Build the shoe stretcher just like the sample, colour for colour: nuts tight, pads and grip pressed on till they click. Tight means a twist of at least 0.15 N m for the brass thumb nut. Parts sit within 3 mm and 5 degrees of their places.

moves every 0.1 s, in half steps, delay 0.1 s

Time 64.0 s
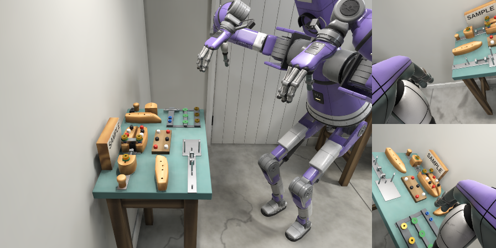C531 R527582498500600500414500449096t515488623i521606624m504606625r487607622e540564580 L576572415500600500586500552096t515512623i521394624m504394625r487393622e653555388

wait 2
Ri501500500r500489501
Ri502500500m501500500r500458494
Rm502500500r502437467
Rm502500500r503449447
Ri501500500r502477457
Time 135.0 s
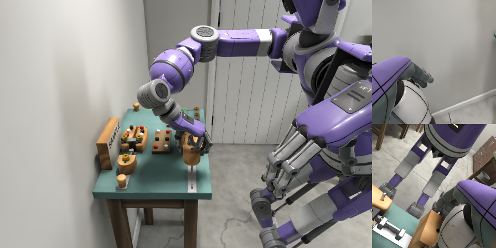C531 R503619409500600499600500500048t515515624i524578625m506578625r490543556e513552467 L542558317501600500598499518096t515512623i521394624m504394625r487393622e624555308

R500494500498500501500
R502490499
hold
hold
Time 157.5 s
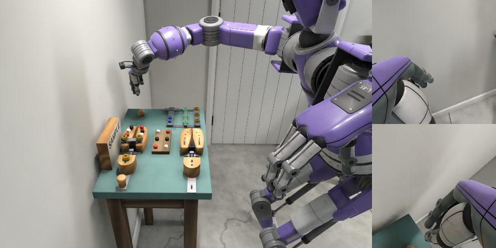C531 R444613506501600500457500590000t515541625i524555625m506552625r490540566e523552514 L542558317501600500598499518096t515512623i521394624m504394625r487393622e624555308

R497510503t501508497i499497498m500497498
R499510503t502517494i498494497m500492496r500501498
R499510503500502500500t502519492i498493496m499491495r500500497
R498510505t501509497i499496499m500495498r500500497
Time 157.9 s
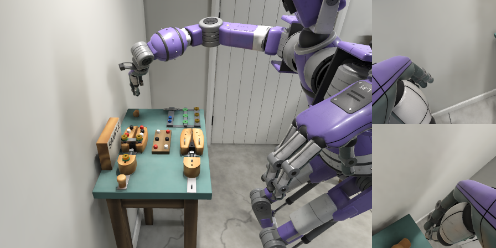C531 R444615507501600500457500590000t516545624i523552625m506551625r490540565e522553514 L542558317501600500598499518096t515512623i521394624m504394625r487393622e624555308

R498510505t500503499i500499500m500498500r500500497
R497510503t500502499m500499500r500500497
R497512503r500501497
R497512503
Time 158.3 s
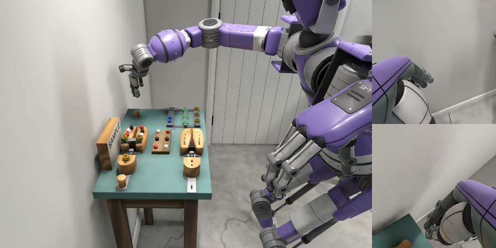C531 R443618507501600500458500591000t515544624i524553625m506551626r490540561e522554513 L542558317501600500598499518096t515512623i521394624m504394625r487393622e624555308

R498510505500502500500r500501500
R500510504
R499510503
R497510503
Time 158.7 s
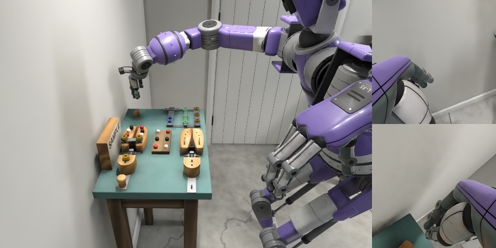C531 R443620508501600500459500591000t515544624i524553625m506551625r490541560e522555513 L542558317501600500598499518096t515512623i521394624m504394625r487393622e624555308

R498510505t500504499m500498499
R498510505
R498510505501502502500
R497510503
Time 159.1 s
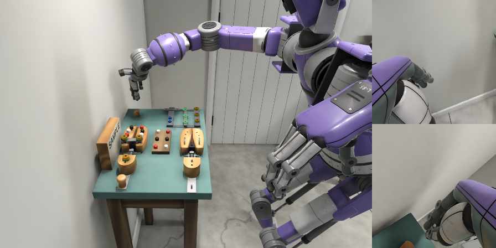C531 R442622509501600500459500591000t515544624i524553625m506551625r490541560e522557512 L542558317501600500598499518096t515512623i521394624m504394625r487393622e624555308

R498510505
R498510505
R498510505
R497510503
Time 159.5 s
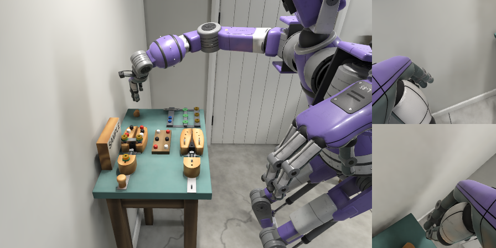C531 R442624510501600500460500591000t515544624i524553625m506551625r490541560e521558512 L542558317501600500598499518096t515512623i521394624m504394625r487393622e624555308

R497510503500502500500
R499510503
R500510504
R498510505
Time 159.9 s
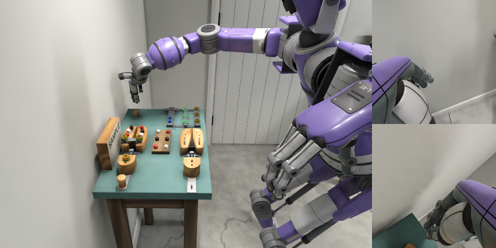C531 R442626511501600500460500592000t515544624i524553625m506551625r490541560e521559511 L542558317501600500598499518096t515512623i521394624m504394625r487393622e624555308

R497510503
R497510503
R498510505
R498510505500502500500
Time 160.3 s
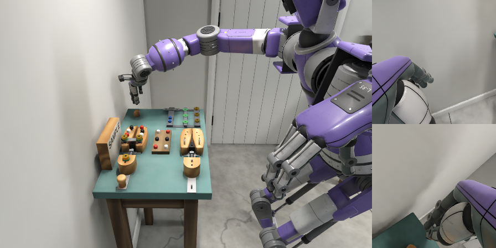C531 R441629512501600500460500592000t515544624i524553625m506551625r490541560e521560510 L542558317501600500598499518096t515512623i521394624m504394625r487393622e624555308

R497510503
R497512503
R498510505
R498510505
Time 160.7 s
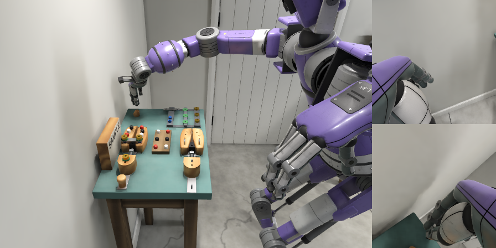C531 R441631513501600500461500592000t515544624i524553625m506551625r490541560e520562509 L542558317501600500598499518096t515512623i521394624m504394625r487393622e624555308

R497510503501502502500
R499510503
R499506503
hold
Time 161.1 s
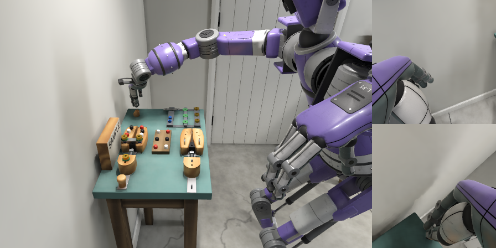C531 R440633514500600501462499592000t515544624i524553625m506551625r490541560e520563509 L542558317501600500598499518096t515512623i521394624m504394625r487393622e624555308

hold
hold
Rt500498500i500503500m501503500r500500501
Rt500487501i501511501m501513501r500499504
Rt500479501i501519501m500520501r500499505
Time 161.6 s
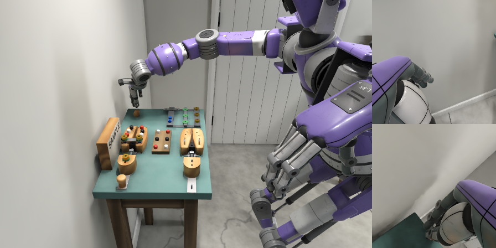C531 R440633514500600501462499592000t516541624i524556626m507555626r490541562e520563509 L542558317501600500598499518096t515512623i521394624m504394625r487393622e624555308

Rt499480500i500516500m500518500r500499505
Ri499510499
Rt500494499r500500501
hold
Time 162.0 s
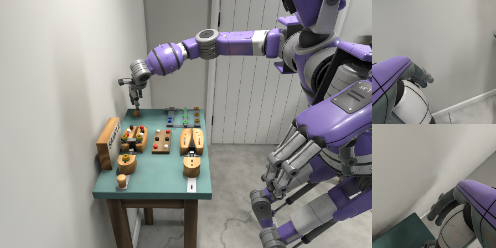C531 R440633514500600501462499592036t515521624i524572625m506573626r490540566e520563509 L542558317501600500598499518096t515512623i521394624m504394625r487393622e624555308

Rm500501500
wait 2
R500490500
R500476500
R500470500498500501500
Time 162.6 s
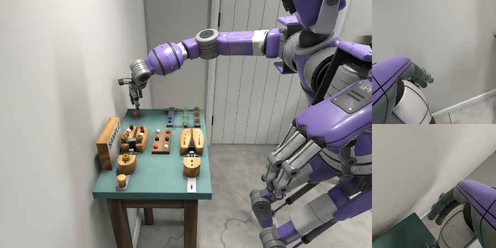C531 R440632514500600501462499593038t515520624i524573625m507573626r490540566e520562509 L542558317501600500598499518096t515512623i521394624m504394625r487393622e624555308

R500472500
R500482500
hold
R500498500
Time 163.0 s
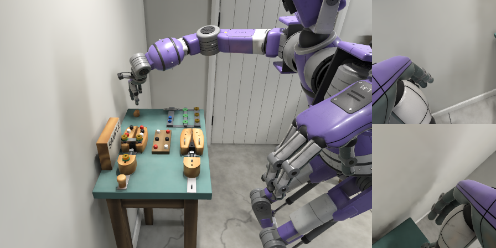C531 R440627514500600500462500592038t515520624i524573625m507573626r490540566e521560510 L542558317501600500598499518096t515512623i521394624m504394625r487393622e624555308

hold
hold
R501494491
R504488479
R507492454
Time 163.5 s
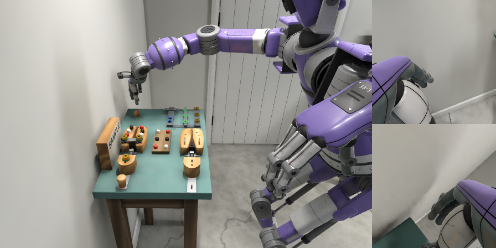C531 R440625512500600500462500592038t515520624i524573625m507573626r490540566e521559510 L542558317501600500598499518096t515512623i521394624m504394625r487393622e624555308

R509504433
R509510433
R507508449
R504504472
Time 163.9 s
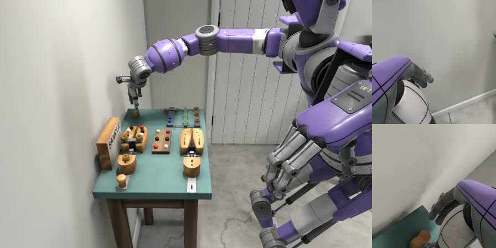C531 R442626499500600500462500592038t515520624i524573625m507573626r490540566e519559506 L542558317501600500598499518096t515512623i521394624m504394625r487393622e624555308

hold
hold
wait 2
Rt500497501i500504501m499497498
Rt500488502i498515502m499483488
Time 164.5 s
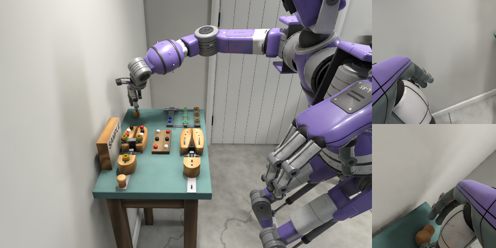C531 R442627498500600500462500592039t515520624i524574626m506573625r490540566e519559506 L542558317501600500598499518096t515512623i521394624m504394625r487393622e624555308

Rt500477501i496525501m499472470
Rt500473498i495526498m500475461
Rt500479497i494517496m501488464
Ri495508497m501498483
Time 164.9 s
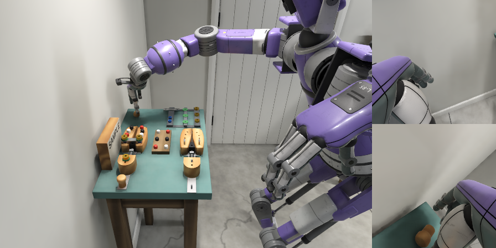C531 R442627498500600500462500592066t515492624i518603625m506543584r490540566e519559506 L542558317501600500598499518096t515512623i521394624m504394625r487393622e624555308

Rm501498493
Rm500500496
hold
R502496499502498499500t500510501i500494501
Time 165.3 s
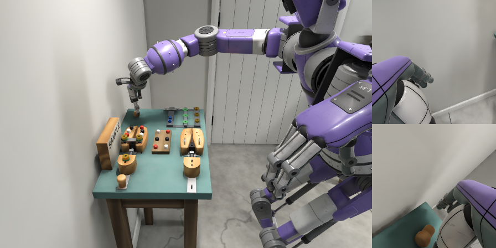C531 R442627498500600500462500592071t515488623i515604624m506543575r490540566e519559506 L542558317501600500598499518096t515512623i521394624m504394625r487393622e624555308

R502488499504492500500t500516501i500488501
R499486498511482500500t500515501i500488501
R500494496519468499500t500513500i500493499
R500502496529454497500t500513500i500493499
